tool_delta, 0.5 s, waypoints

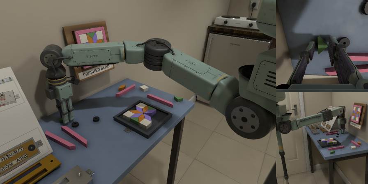R -285 456 624, 0 100 0, 80 0 -60, 32. Base. Camera 486, 1 48 88, 100 -2 0

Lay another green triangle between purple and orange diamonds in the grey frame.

R500500499500500500478 B500500500
